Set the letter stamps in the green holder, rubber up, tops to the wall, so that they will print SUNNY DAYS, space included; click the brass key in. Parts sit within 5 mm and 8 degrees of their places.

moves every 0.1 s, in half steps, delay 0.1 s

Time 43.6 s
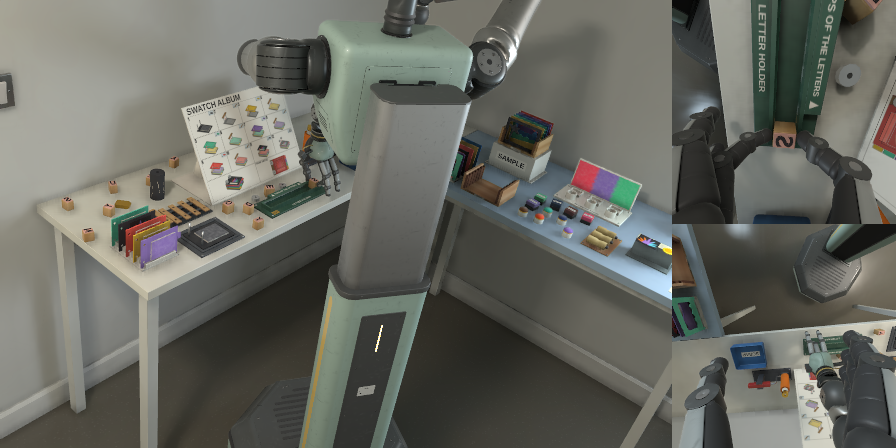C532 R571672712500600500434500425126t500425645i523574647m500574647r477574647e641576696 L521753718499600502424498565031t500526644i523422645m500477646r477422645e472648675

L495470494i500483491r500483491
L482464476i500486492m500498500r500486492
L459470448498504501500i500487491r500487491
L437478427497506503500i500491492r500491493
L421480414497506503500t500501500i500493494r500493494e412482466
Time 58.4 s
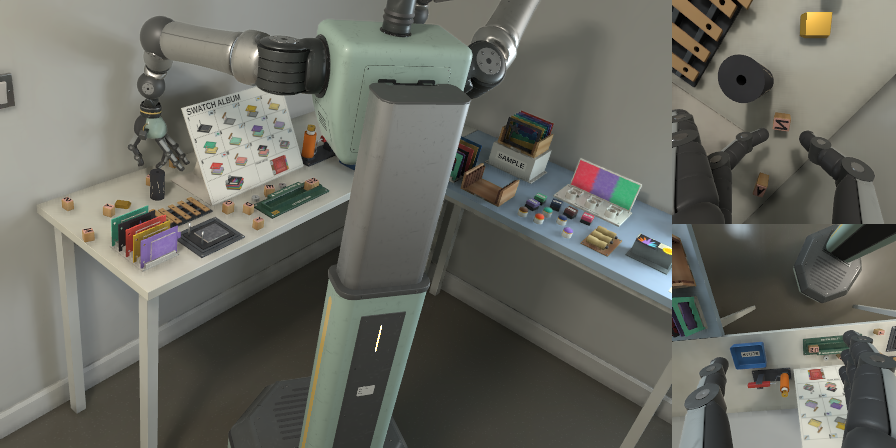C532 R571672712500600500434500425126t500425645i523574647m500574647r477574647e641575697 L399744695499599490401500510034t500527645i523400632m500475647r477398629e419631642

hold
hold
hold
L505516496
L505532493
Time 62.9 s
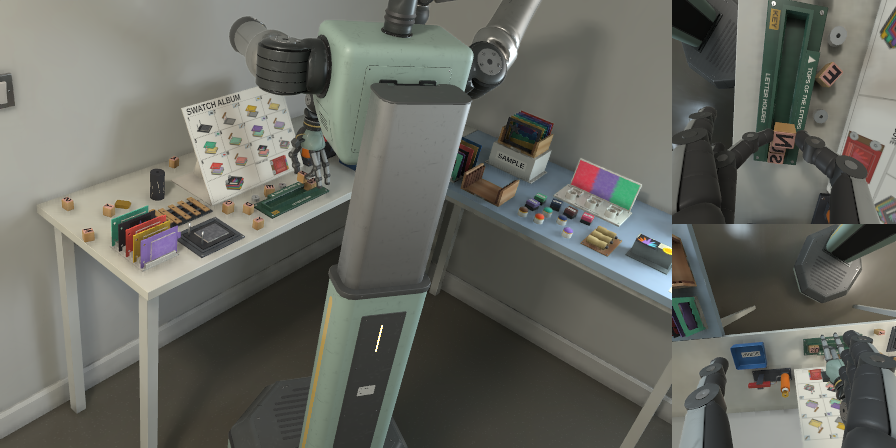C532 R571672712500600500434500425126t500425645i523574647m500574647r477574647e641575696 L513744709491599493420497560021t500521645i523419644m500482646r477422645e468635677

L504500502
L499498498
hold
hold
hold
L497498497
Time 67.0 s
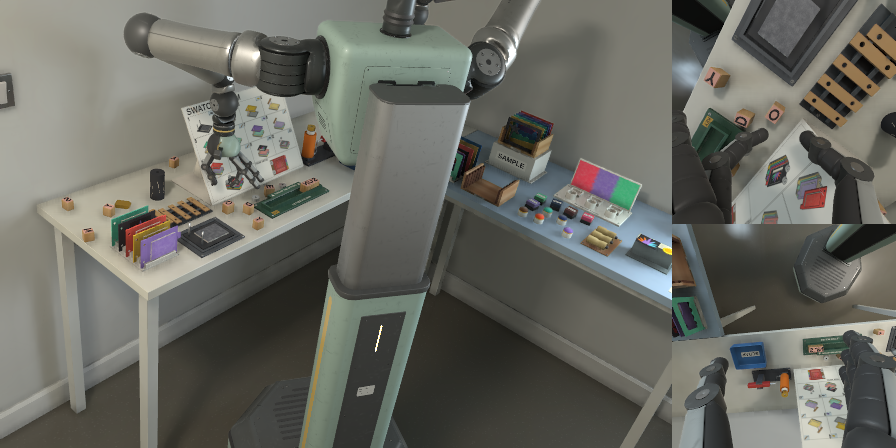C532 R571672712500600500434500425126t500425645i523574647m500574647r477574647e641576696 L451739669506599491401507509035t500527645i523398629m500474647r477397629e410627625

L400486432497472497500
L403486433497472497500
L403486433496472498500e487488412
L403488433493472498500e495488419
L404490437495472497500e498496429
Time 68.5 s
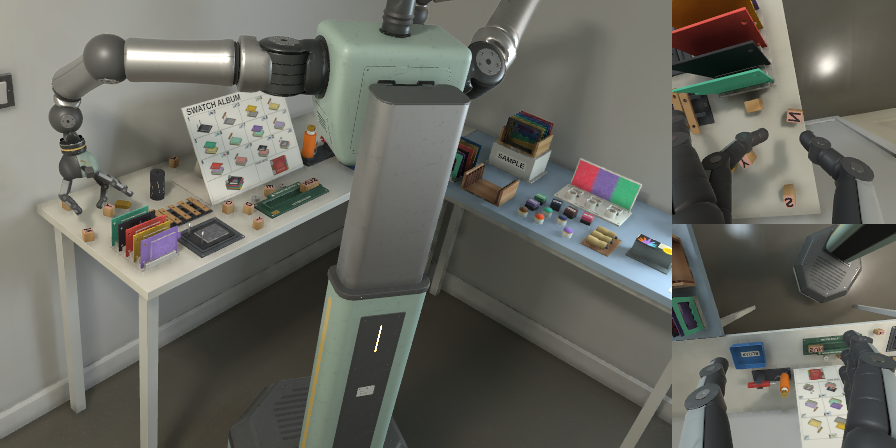C532 R571672712500600500434500425126t500425645i523574647m500574647r477574647e641576696 L376742620521597489418511444035t500527645i523398629m500474647r477397629e405627586

L495514494
hold
L504498499
hold
L505502496
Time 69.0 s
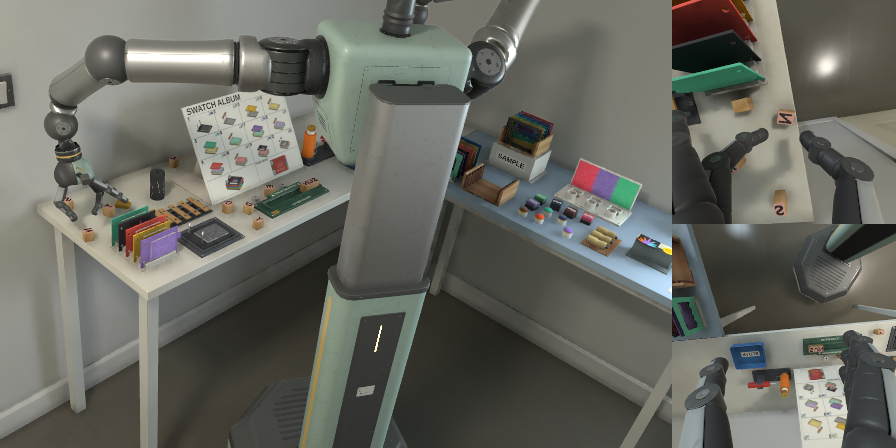C532 R571672712500600500434500425126t500425645i523574647m500574647r477574647e641576696 L376745619520597489418511444035t500527645i523398629m500474647r477397629e405628587

L508510491
L511516488
L511518488
L510522490
L506530492
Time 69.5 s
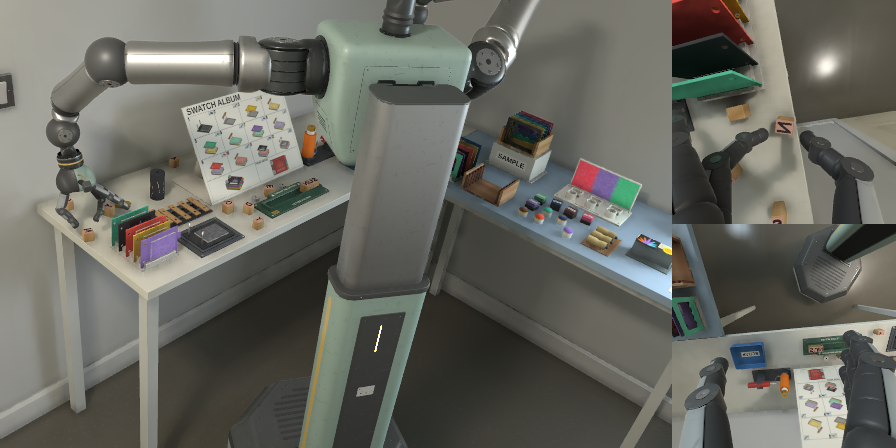C532 R571672712500600500434500425126t500425645i523574647m500574647r477574647e640576696 L378750617520597489418511444035t500527645i523398629m500474647r477397629e405629587

L505530496t500497500m500503500
L503524500t500495500m500505500
L502512499m500505500
L503504497t500495500m500505500
Lt500495500m500505500
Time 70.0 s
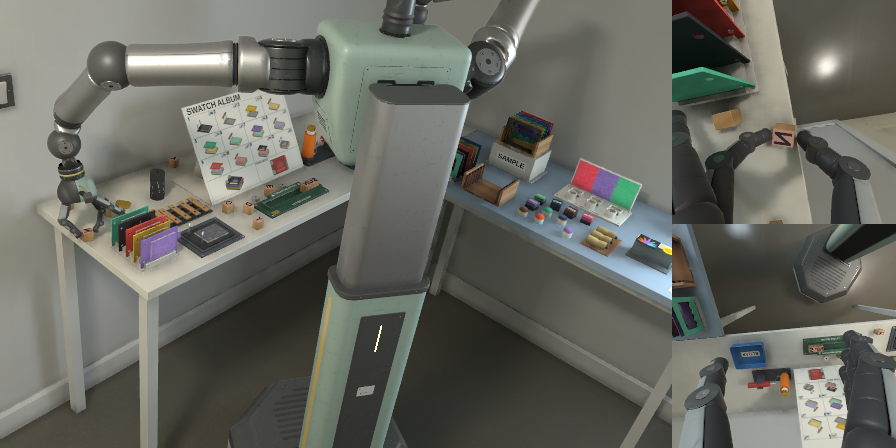C532 R571672712500600500434500425126t500425645i523574647m500574647r477574647e641576696 L378755616520597489418511444025t500523645i523398629m500479647r477397629e405632589

Lt500495500m500505500
Lt500498500m500504499
Lt500495498i500503503m500509496r500504503
Lt500492497i500506505m500515494r500506505
L504496502t500491496i500506505r500506505
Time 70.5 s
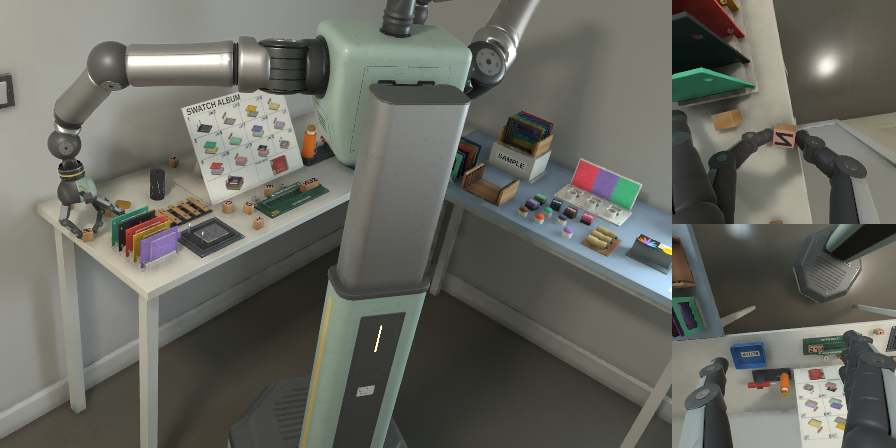C532 R571672712500600500434500425126t500425645i523574647m500574647r477574647e640576696 L378755616520597489418511444021t500521645i523401633m500482646r477401632e405632589

Lt500490496i500506505m500514495r500506505
Li500506505r500506505
Li500507505r500507505
Lr500507504
L503496497r500507504
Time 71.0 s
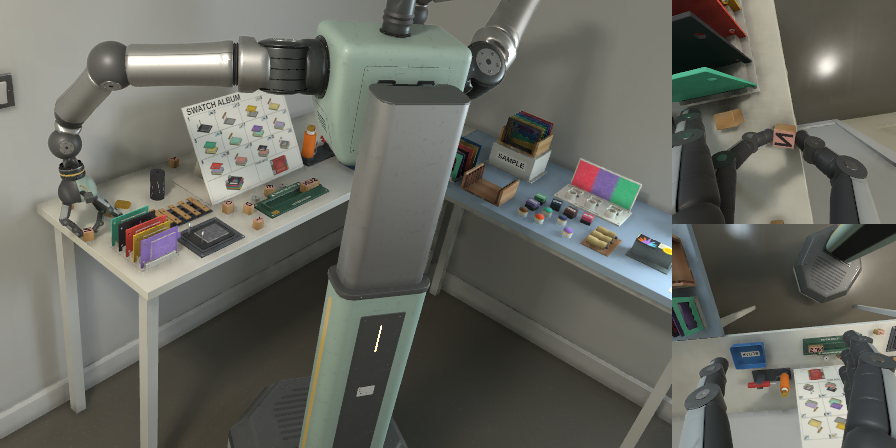C532 R571672712500600500434500425126t500425645i523574647m500574647r477574647e640576696 L378755617520597489418511444021t500520644i523410639m500482646r477410639e405631589

L504480499i500504503r500507504
L506458501i500505503r500507504
L512436505498502501500i500504502r500507504
L523422512498504501500i500501500
L547418529500510500500i500501501r500503501
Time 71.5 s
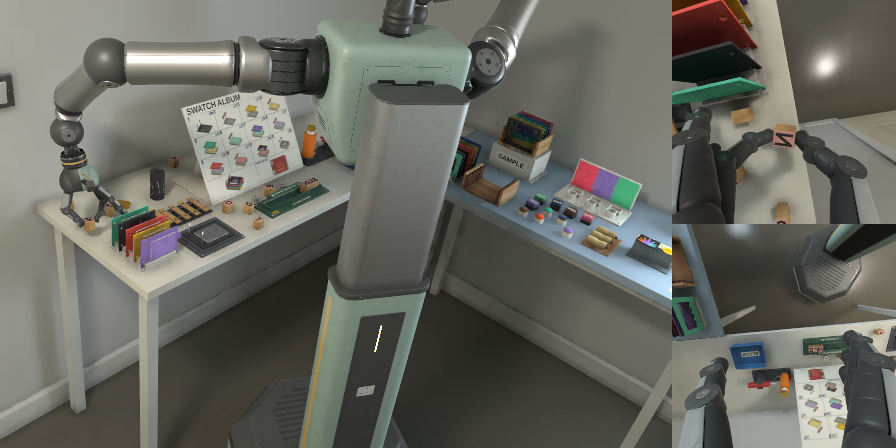C532 R571672712500600500434500425126t500425645i523574647m500574647r477574647e641576696 L382741619519597488416510446021t500520644i523415642m500482646r477420644e405627582

L571424545502514499500i500504502
L587442558501520502500i500503502r500502500
L593462563501522502500i500499499
L598478565501524502500i500500499
L598488565501526502500
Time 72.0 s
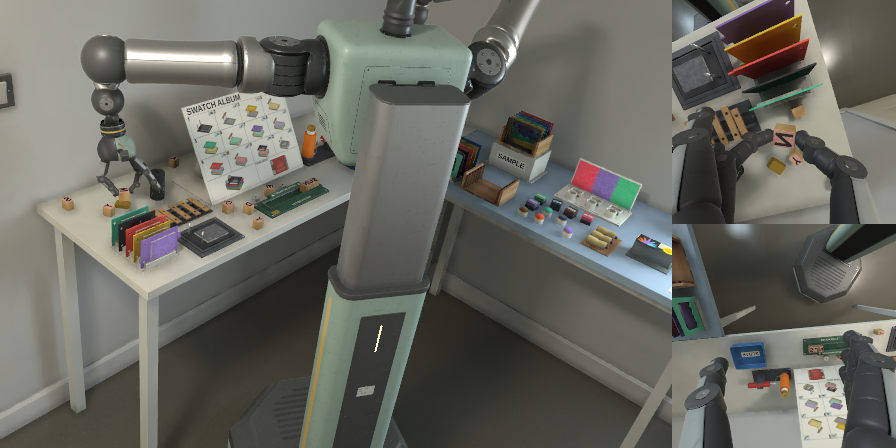C532 R571672712500600500434500425126t500425645i523574647m500574647r477574647e640575697 L403729634515598487408509462021t500520644i523416643m500482646r477422645e405624580

L600496565501528502500i500502501e490496566
L602500566502528499500i500505502e492496582
L603504568502530499500e497500591
L603508565501530502500e503504601
L602510566501532502500
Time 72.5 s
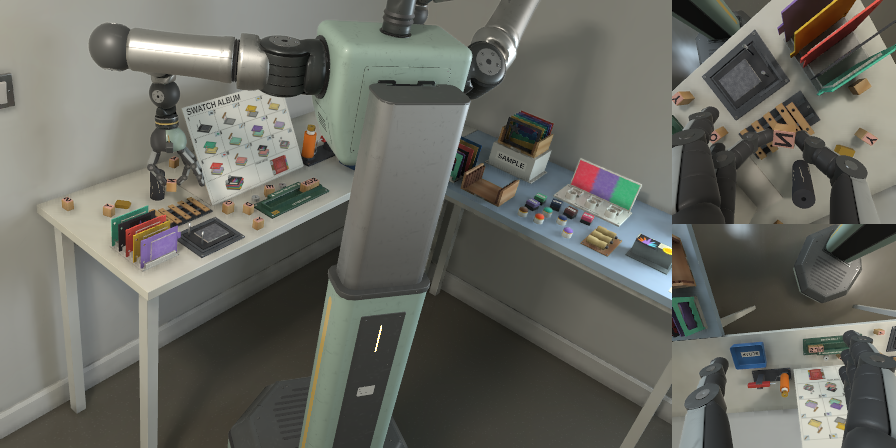C532 R571672712500600500434500425126t500425645i523574647m500574647r477574647e640575697 L433730653509598484401507492021t500520644i523422645m500482646r477422645e404624601

L604512567500532500500
L604514567500532500500
L599514563500530500500
L600516565500530500500e554516624
L602516566500530500500e564512621
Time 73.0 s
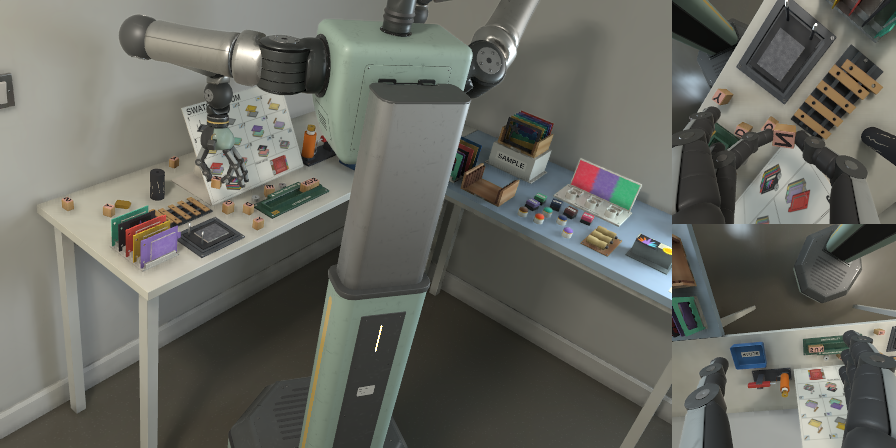C532 R571672712500600500434500425126t500425645i523574647m500574647r477574647e640575697 L458734670503598482402507519021t500520644i523422645m500482646r477422645e414628634

L599514563500530500500
L602516564499530498500e585508609
L601518562497528500500e598500606
L600516565498528501500e605504595
L599516563500526500500e609514581
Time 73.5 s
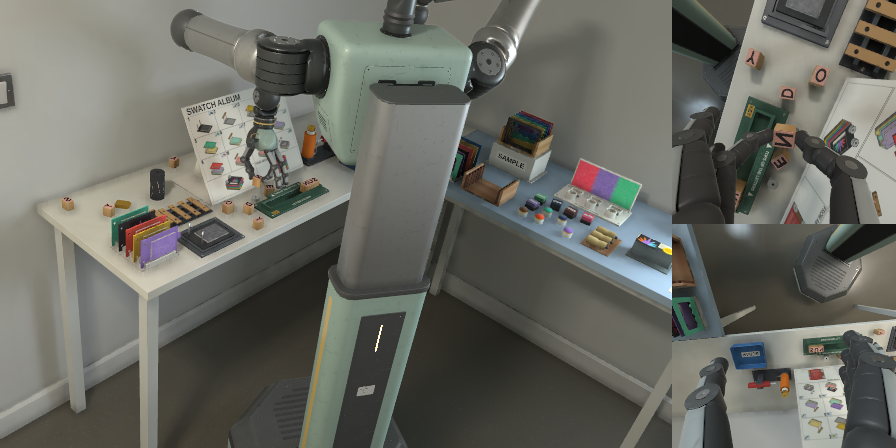C532 R571672712500600500434500425126t500425645i523574647m500574647r477574647e641576696 L487740690496598479412507547021t500520644i523422645m500482646r477422645e438630663

L601516562499526498500
L590514555499522498500
L579514549499518498500
L563512539500514500500
L546512527500510500500
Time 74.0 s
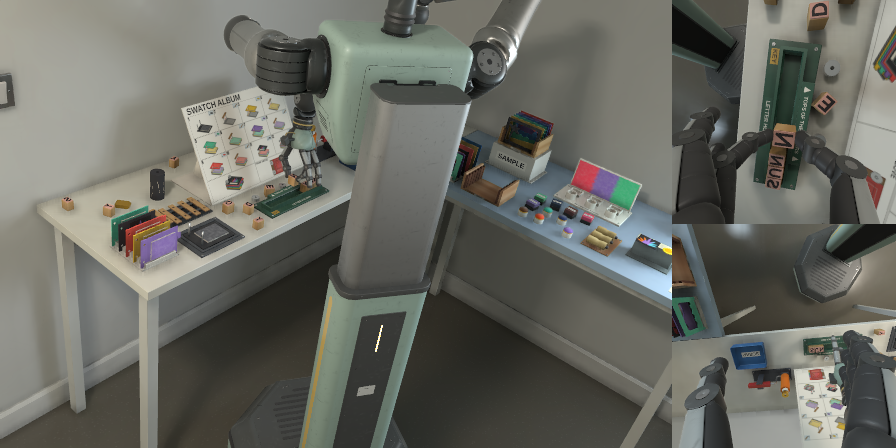C532 R571672712500600500434500425126t500425645i523574647m500574647r477574647e641575696 L509744704492597478422508562021t500520644i523422645m500482646r477422645e467635677

L524508514
L505502503
L499498498502500499500
L497498497
L497500497
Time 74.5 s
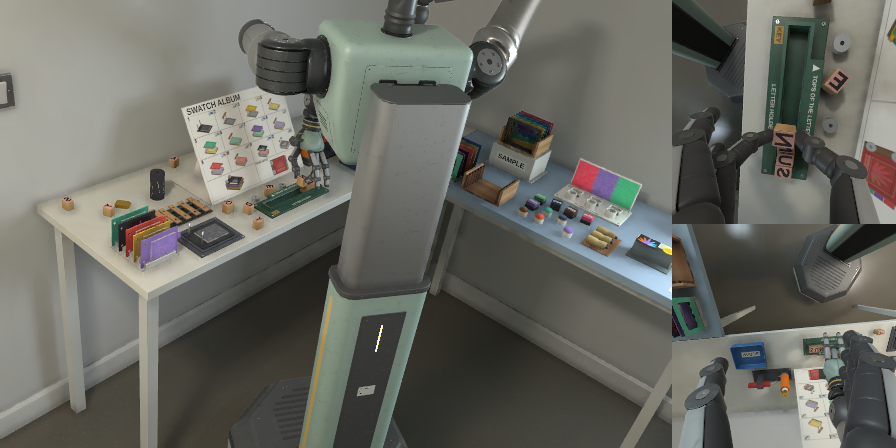C532 R571672712500600500434500425126t500425645i523574647m500574647r477574647e640575696 L511745706493597479423508563021t500520644i523422645m500482646r477422645e471636678

L498510501
L500520503503498500500
L501526502
L500528500
L500524500
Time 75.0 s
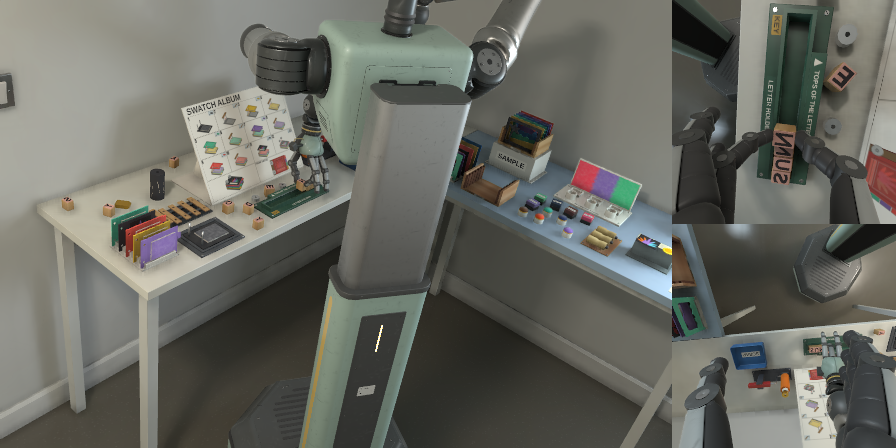C532 R571672712500600500434500425126t500425645i523574647m500574647r477574647e641575696 L511751707493598479422507563021t500520644i523422645m500482646r477422645e473640677

L502518499t500492498m500511497
L499512498t500497499m500504499
L497506497t500501500m500500499
Lm500500499
Lt500502500
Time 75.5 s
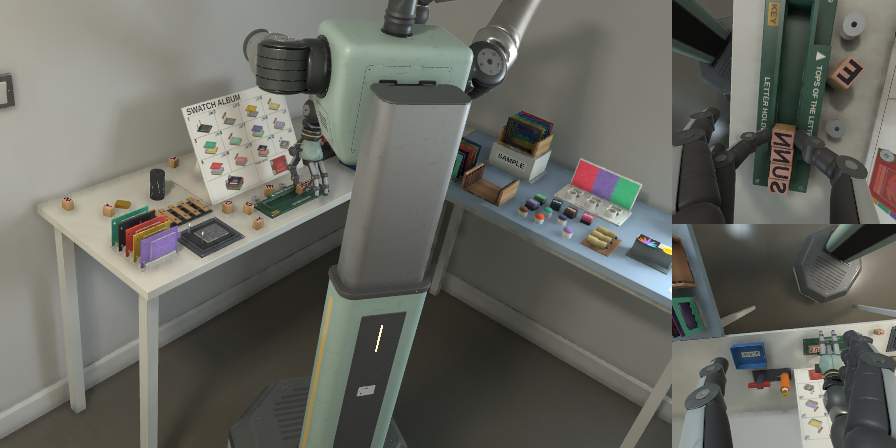C532 R571672712500600500434500425126t500425645i523574647m500574647r477574647e641575696 L511753707493598480422507563023t500520644i523422645m500479646r477422645e475642677

L497504497500500500500t500503501m500501500
Lt500505501i500497499m500498500r500497499
Lt500508501m500496500
Lt500509501
Lt500510502
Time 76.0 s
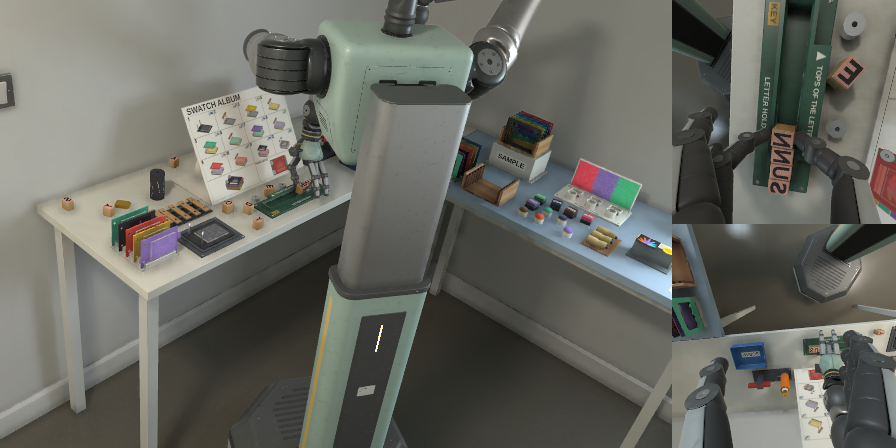C532 R571672712500600500434500425126t500425645i523574647m500574647r477574647e640575696 L511753707492598480422507563029t500522643i523419644m500475646r477420644e475642677

L497496497t500510502m500499500
L496478495500502500500t500510502
L489464483500510497500
L476466455502532493500t500499500i500490494r500490494e446462495
L464476426501554489500t500497500i500486492r500484491
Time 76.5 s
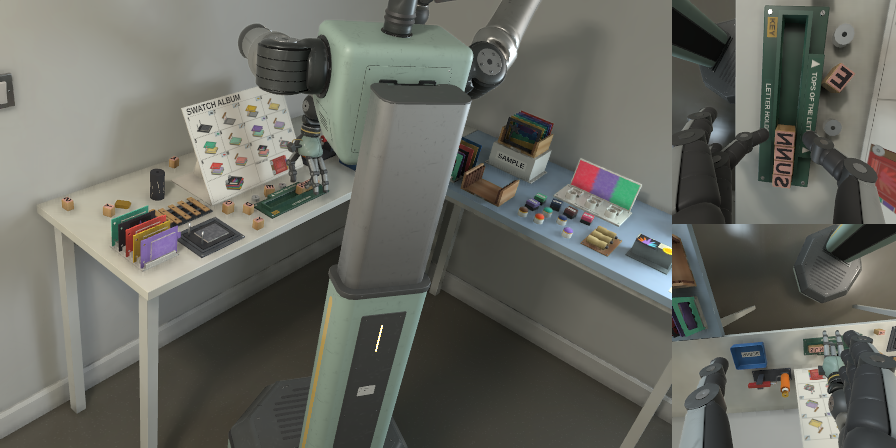C532 R571672713500600500434500425126t500425645i523574647m500574647r477574647e640575696 L508747700492598482435509575038t500531645i523415642m500475646r477415641e467636677

L456480409501572486500t500496500i500485490r500484490
L453484406501582486500i500488491r500488491
L453486409501584486500i500491493
L454488410501584486500r500496496
L455488408500586487500i500497497e434488461
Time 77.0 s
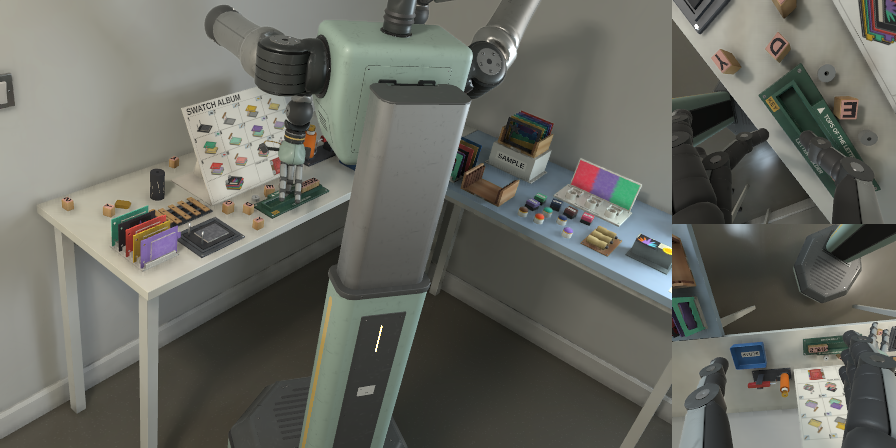C532 R571672712500600500434500425126t500425645i523574647m500574647r477574647e641575696 L496744678493599487499513599034t500527645i523399630m500475646r477404635e447627669

L455492408501584489500i500499499e436496457
L454496410501578492500e434508451
L459500422501564494500e444522451
L469508437499546496500e455530455
L480510460500528497500e468526464
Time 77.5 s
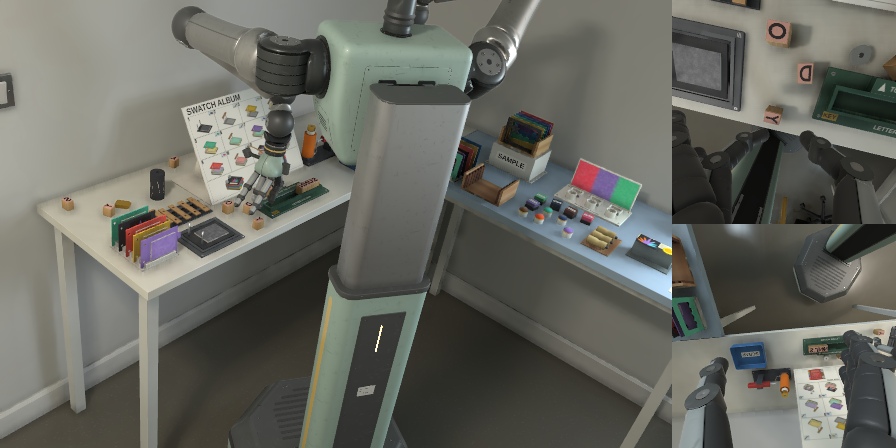C532 R571672712500600500434500425126t500425645i523574647m500574647r477574647e641576696 L485744655493599492562511577034t500527645i523397629m500475646r477404635e431630657

L490506482e485514482
L498502494e496504495
L502500499500500500500e499502498
hold
L500498497
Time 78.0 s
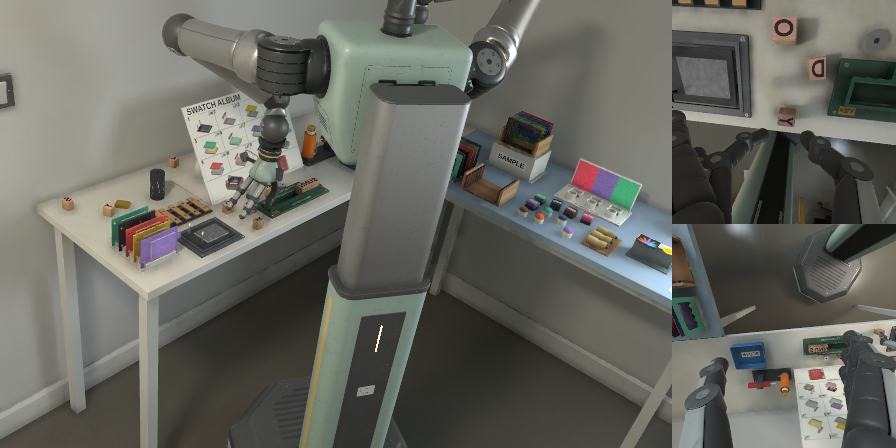C532 R571672712500600500434500425126t500425645i523574647m500574647r477574647e640575697 L484744654493599492565510575034t500527645i523397629m500475646r477404635e429632654

L499504498
L496520501
L494534502e497536487
L496538501e497544484
L496534498t500497500m500502500r500493494e498532488
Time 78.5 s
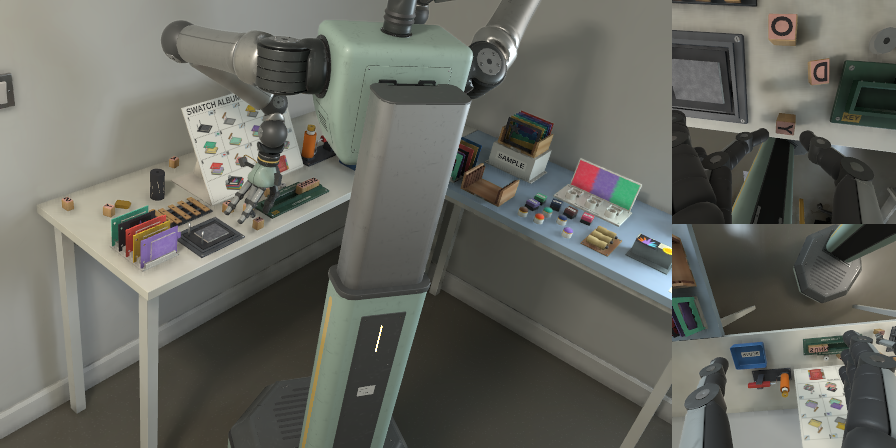C532 R571672712500600500434500425126t500425645i523574647m500574647r477574647e640575696 L483752655493599492565511575034t500527645i523397629m500475646r477404635e428638652

L499524498t500495500m500505500e502518496
L500514497t500495500e504512499
Lt500495500m500505500
Lt500495500m500505500
Lt500497500m500502500
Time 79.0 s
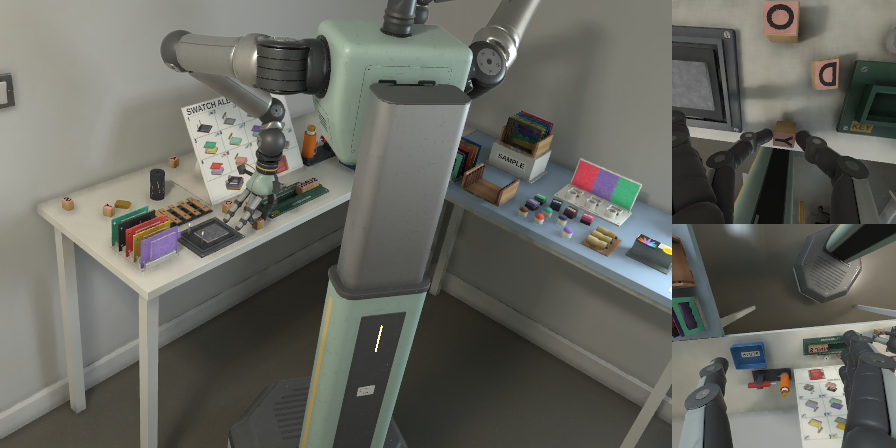C532 R571672712500600500434500425126t500425645i523574647m500574647r477574647e641575696 L483755655493599492565510575023t500521645i523397629m500480647r477399631e428641651

Lt500497499i500501501m500505498r500499499
Lt500494497i500506505m500511496r500502501
Lt500491496m500515494r500505504
L499500498i500506505m500513495r500507505
Lt500491497i500506505m500514495r500505504
Li500506505r500503502
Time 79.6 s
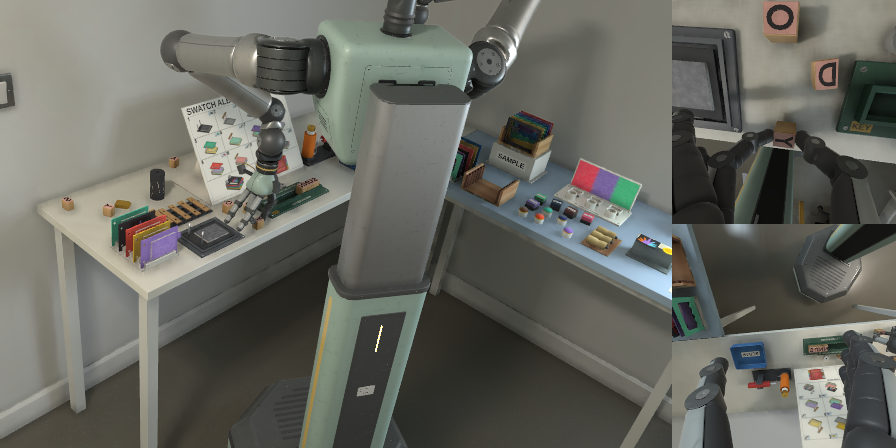C532 R571672712500600500434500425126t500425645i523574647m500574647r477574647e640575696 L483755655493599492565510576021t500521644i523403634m500482646r477409638e428641651

Li500507505r500501501
hold
L500498497r500502501
L502484499i500504502r500501501
L504466505500496500500
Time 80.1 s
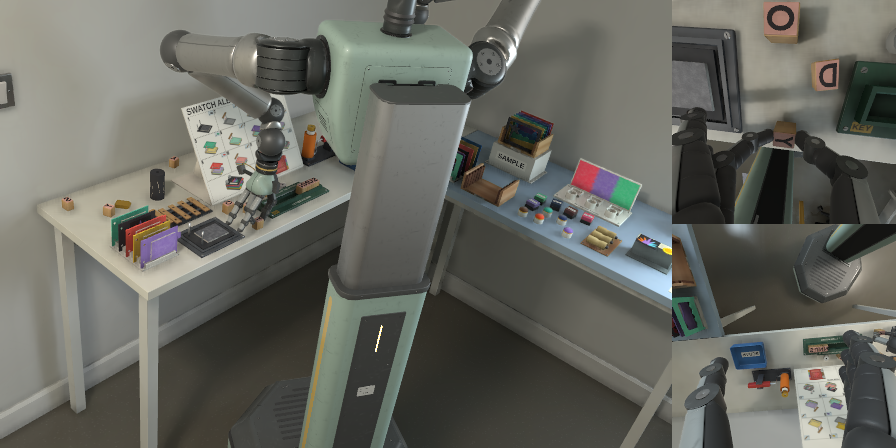C532 R571672712500600500434500425126t500425645i523574647m500574647r477574647e640575696 L483754655493599492565510575021t500521644i523411640m500482646r477412640e428640651

L514460527501478502500i500504502r500502501
L526464554503456500500i500505502r500501501
L535474570503436500500
L538480577503422500500i500505502r500501501
L540482576503418500500i500504502r500500499
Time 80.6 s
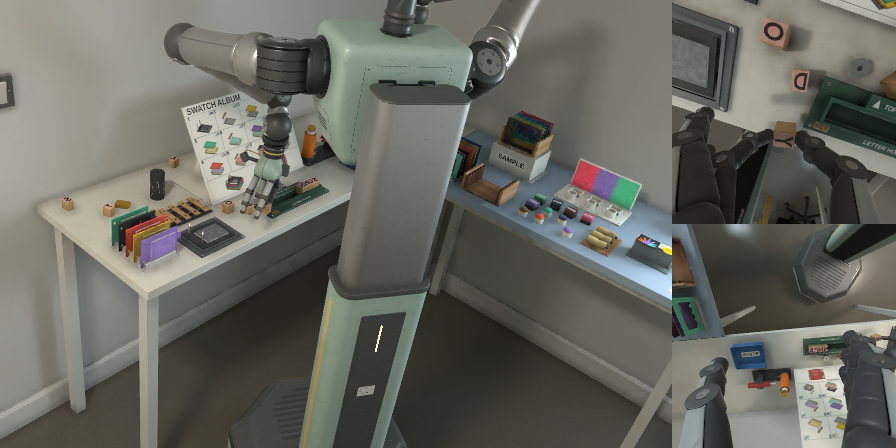C532 R571672712500600500434500425126t500425645i523574647m500574647r477574647e640575696 L491745669497600492524508597021t500521644i523419643m500482646r477412641e432638656

L538484575501416502500
L537490573501416502500e533508527
L537492573500416500500e534508526
L536494574500420500500
L535498570500428500500
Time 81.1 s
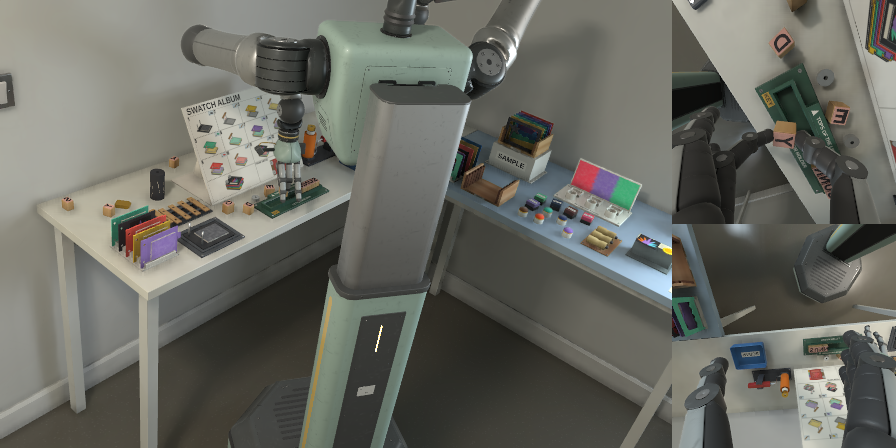C532 R571672712500600500434500425126t500425645i523574647m500574647r477574647e641575696 L501743691502600493448507585021t500521644i523422645m500482646r477417644e442640663

L529506557499446498500
L522510542499464498500
L511508522500480500500
L502502506
hold
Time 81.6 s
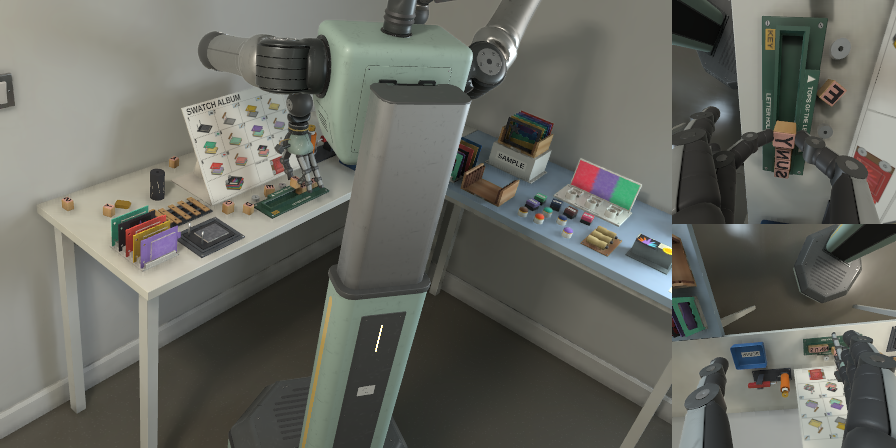C532 R571672712500600500434500425126t500425645i523574647m500574647r477574647e641575696 L506745701505600494424508565021t500521644i523422645m500482646r477417644e448644666

L499498496502500499500
hold
L499500498
L503508500504500499500
L507520499506500498500
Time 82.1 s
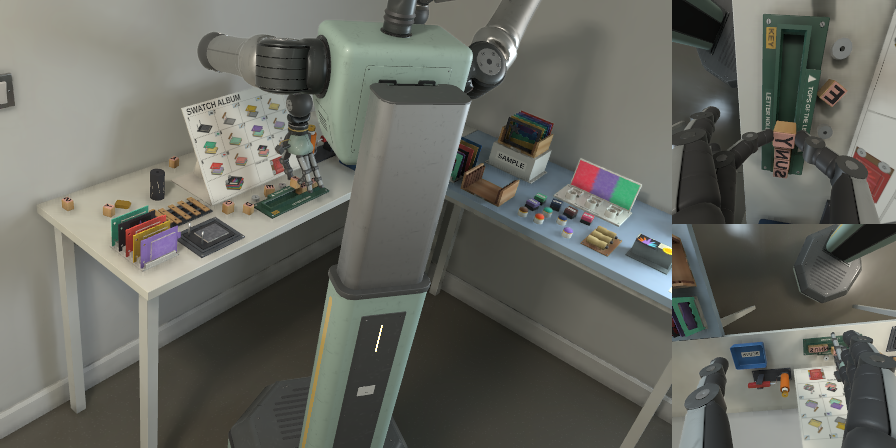C532 R571672712500600500434500425126t500425645i523574647m500574647r477574647e641575696 L507745701505600495424508565021t500521644i523422645m500482646r477417644e448645666

L507526499
L503528500502500499500
L500524500
L500520500t500492498m500512496r500495497
L502512499t500497499m500505499r500498499
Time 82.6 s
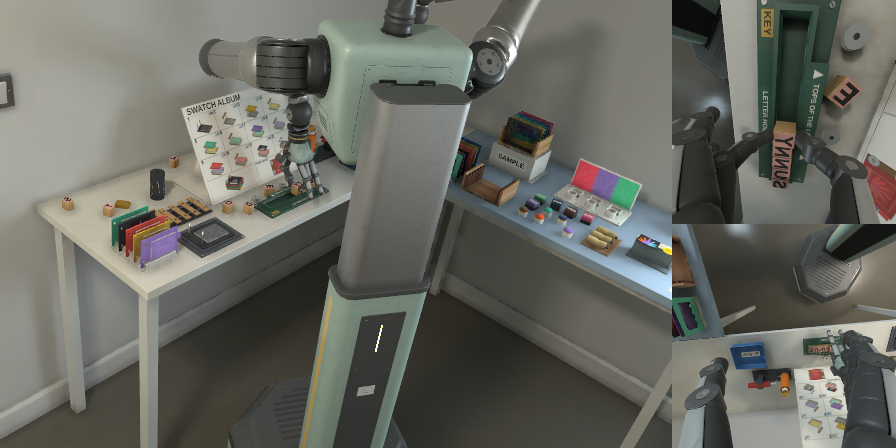C532 R571672712500600500434500425126t500425645i523574647m500574647r477574647e641575696 L508752702507600497425507565021t500520644i523422645m500482646r477417644e449649665

L500506497t500501500m500499500r500500501
L499502498r500501501
Lt500501500
Lt500502500m500500499r500502502
Lt500504501i500494497m500498500r500496497
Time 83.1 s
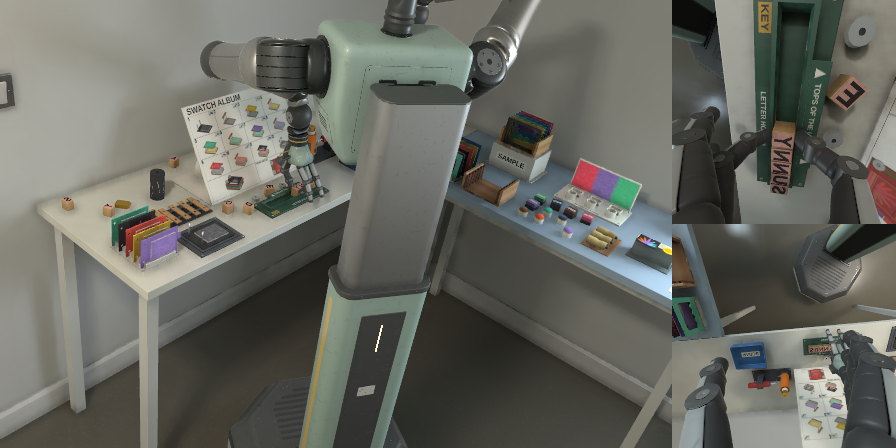C532 R571672712500600500434500425126t500425645i523574647m500574647r477574647e641575696 L508753702507600497424507565024t500521644i523422645m500479646r477417644e450649665

Lt500507501m500496500
Lm500496500r500495497
L497494497t500508501m500498500
L496476495t500508501
L485460489500504500500t500503500i500495497r500494496
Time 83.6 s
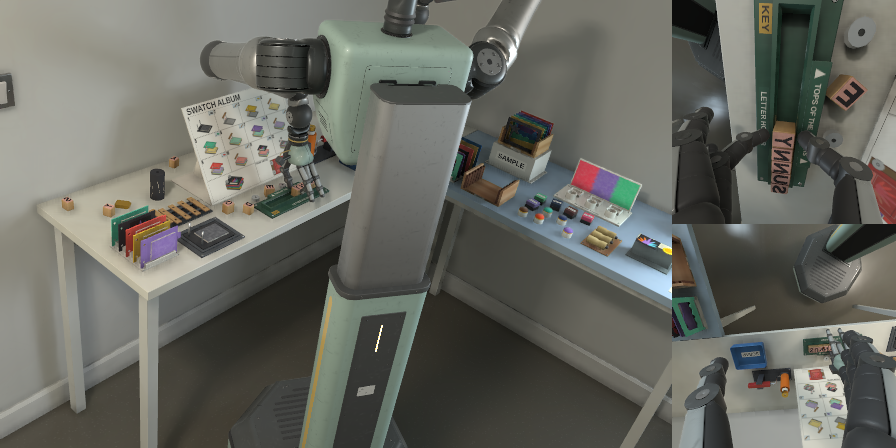C532 R571672712500600500434500425126t500425645i523574647m500574647r477574647e641575696 L508751702507600497424507565034t500528645i523416642m500476646r477413642e449648665

L460458471500512497500t500499500i500489493r500490493
L432466452500520497500t500498500i500487492m500499500r500492494
L412472441500528497500i500489492e419466445
L403476433502532496500i500491493r500492493e417464434
L401478431502536496500r500492493e419466424
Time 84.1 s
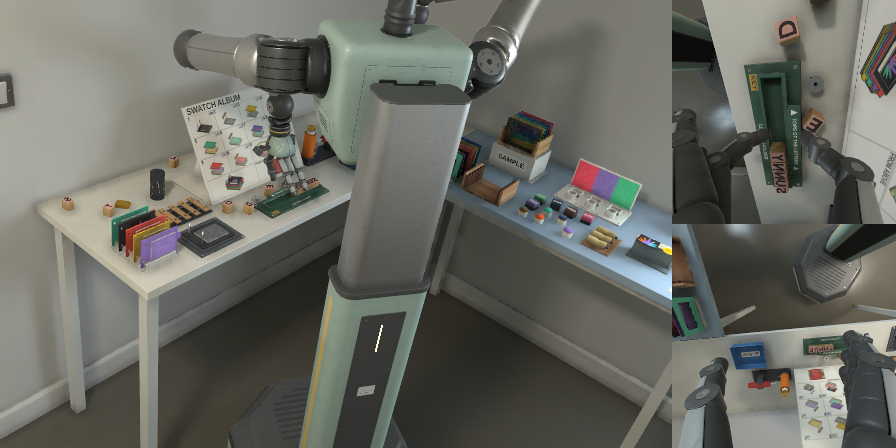C532 R571672712500600500434500425126t500425645i523574647m500574647r477574647e641575696 L489742689508600496440508579034t500527645i523402633m500475646r477404635e429639653

L403480433502538496500e428468419
L404480434502538496500i500498498e434466414
L403478433502540496500
L400478429502542496500
L401480431501544494500
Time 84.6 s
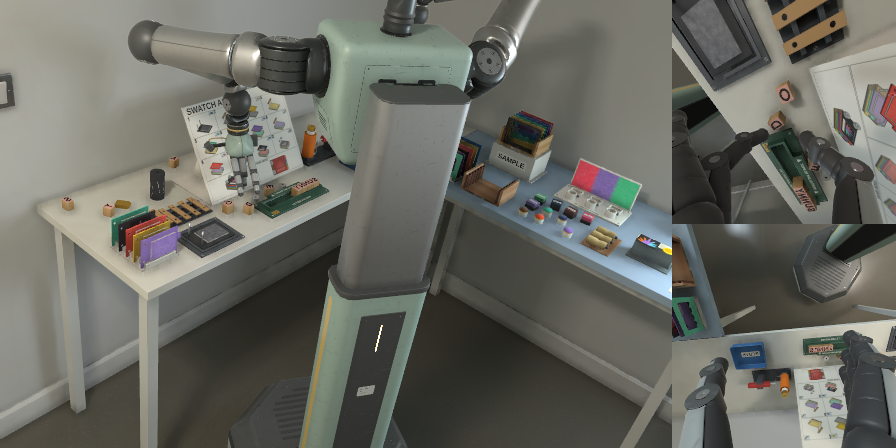C532 R571672712500600500434500425126t500425645i523574647m500574647r477574647e641575697 L459736669511599493478509597034t500527645i523398629m500475646r477398629e411630627

L403482433502544493500
L400482432503544495500
L400484429503544495500
L403486430503542495500
L401488431503542495500
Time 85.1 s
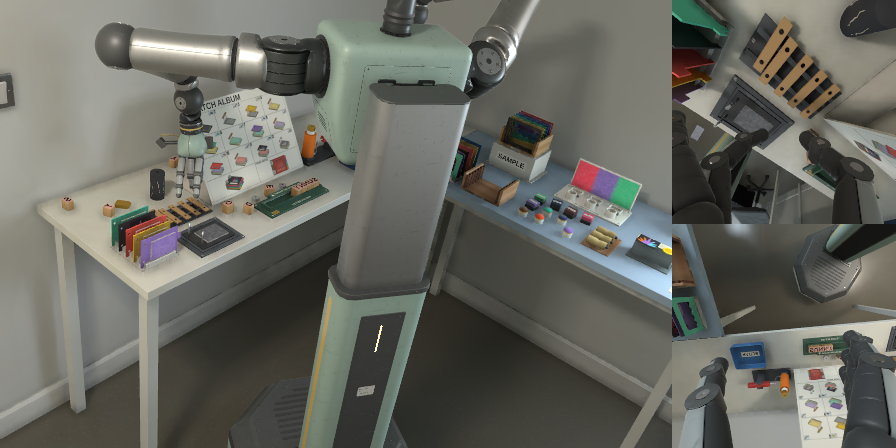C532 R571672712500600500434500425126t500425645i523574647m500574647r477574647e641575697 L432732650514599491519507598034t500527645i523398629m500475646r477398629e404625598

L401490431503542495500
L404494431503540495500
L403500430503538495500
L404510431503536495500
L407522434503532495500
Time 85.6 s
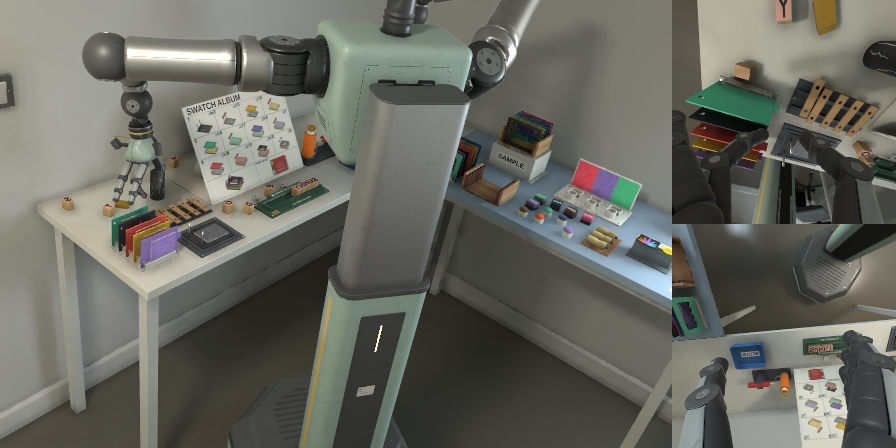C532 R571672712500600500434500425126t500425645i523574647m500574647r477574647e640575697 L405734632516598488552502585034t500527645i523398629m500475646r477398629e405624580

L426536445503526497500
L444546458502520499500
L467548476
L487540490501504502500
L497520497
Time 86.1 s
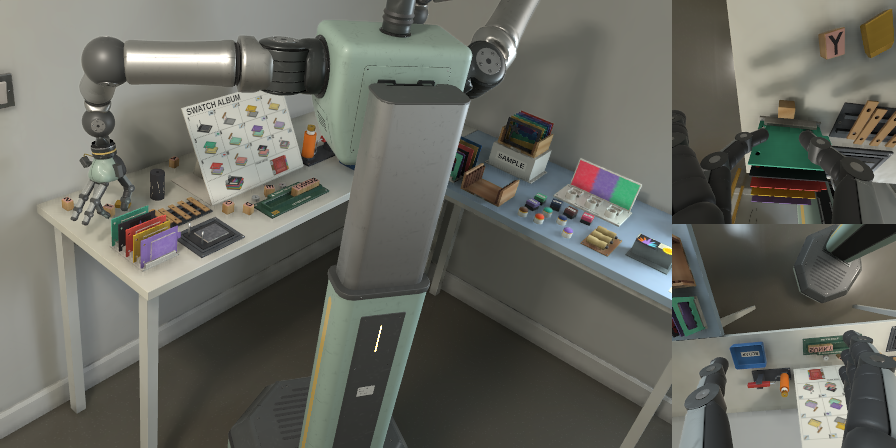C532 R571672712500600500434500425126t500425645i523574647m500574647r477574647e640575697 L393746624517598487562500578034t500527645i523398629m500475646r477398629e405627581

hold
hold
hold
hold
hold
L506496501
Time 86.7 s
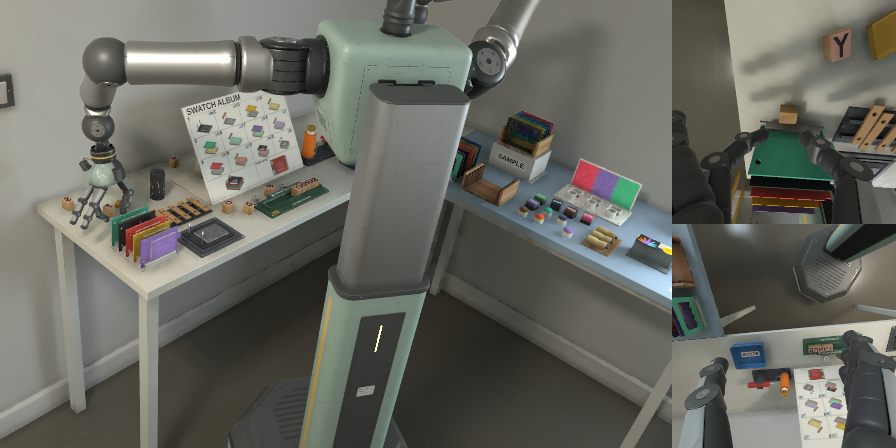C532 R571672712500600500434500425126t500425645i523574647m500574647r477574647e640575697 L393746624516598487562500578034t500527645i523398629m500475646r477398629e405627581

L506496501
hold
hold
L502498499
hold
L503512500
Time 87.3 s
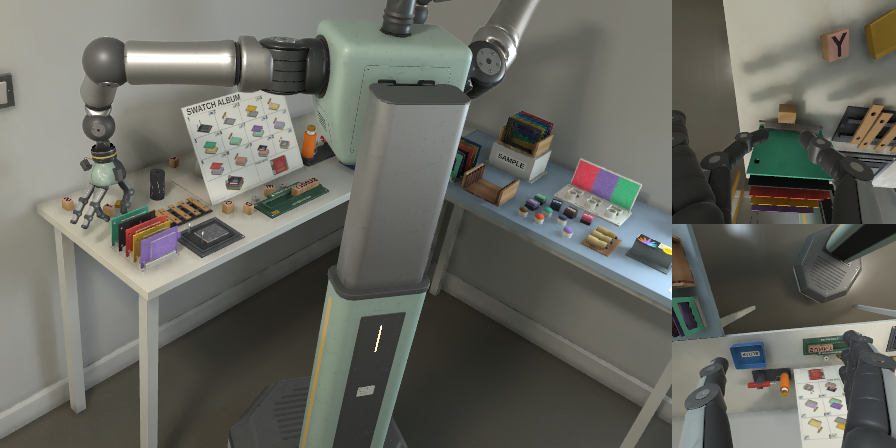C532 R571672712500600500434500425126t500425645i523574647m500574647r477574647e640575697 L394746625516598487562500578034t500527645i523398629m500475646r477398629e405627581

L507530502
L507538502
L504538502
L504530499t500496500m500503500
L503520497m500507500
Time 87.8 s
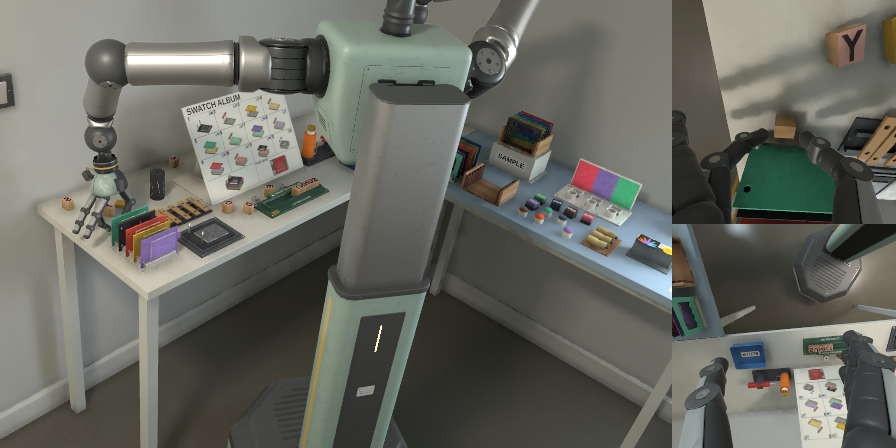C532 R571672712500600500434500425126t500425645i523574647m500574647r477574647e640575697 L394755625516598487562500578032t500525645i523398629m500476646r477398629e405630587

L502508499t500496500m500509500
Lt500496500m500504500
Lt500496500m500504500
Lt500499500m500502500
Lt500496498i500503503m500508497r500503503
L503484500t500493497i500506505m500514495r500506505
